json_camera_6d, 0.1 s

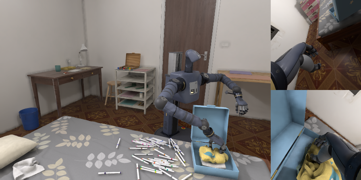R 564 415 1166, 4 92 39, 95 8 -29, 38, tips 15 20 124, 21 74 125, 4 74 125, -12 74 122, -28 76 109. L 939 207 1509, -1 98 19, 2 -19 98, 34, tips 15 -23 124, 21 -71 125, 4 -72 125, -13 -72 122, -28 -74 109. Base. Camera 791, 0 -96 -28
{"right": {"position": [0.564, 0.415, 1.166], "rotation": [0.295, -0.386, 0.874, 0.955, 0.083, -0.286], "gripper": 0.038, "thumb": [0.015, 0.020, 0.124], "index": [0.021, 0.074, 0.125], "middle": [0.004, 0.074, 0.125], "ring": [-0.012, 0.074, 0.122], "little": [-0.028, 0.076, 0.109]}, "left": {"position": [0.939, 0.207, 1.509], "rotation": [-1.000, -0.012, 0.016, 0.018, -0.192, 0.981], "gripper": 0.034, "thumb": [0.015, -0.023, 0.124], "index": [0.021, -0.071, 0.125], "middle": [0.004, -0.072, 0.125], "ring": [-0.013, -0.072, 0.122], "little": [-0.028, -0.074, 0.109]}, "base": [0.000, 0.000, 0.000]}

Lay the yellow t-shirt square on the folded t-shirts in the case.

{"right": {"position": [0.564, 0.422, 1.168], "rotation": [0.296, -0.386, 0.874, 0.955, 0.083, -0.286], "gripper": 0.038, "thumb": [0.015, 0.020, 0.124], "index": [0.021, 0.074, 0.126], "middle": [0.004, 0.074, 0.125], "ring": [-0.012, 0.075, 0.122], "little": [-0.027, 0.076, 0.109]}, "left": {"position": [0.939, 0.207, 1.509], "rotation": [-1.000, -0.012, 0.016, 0.018, -0.192, 0.981], "gripper": 0.033, "thumb": [0.015, -0.023, 0.124], "index": [0.021, -0.071, 0.125], "middle": [0.004, -0.072, 0.125], "ring": [-0.013, -0.072, 0.122], "little": [-0.028, -0.074, 0.109]}, "base": [0.000, 0.000, 0.000]}
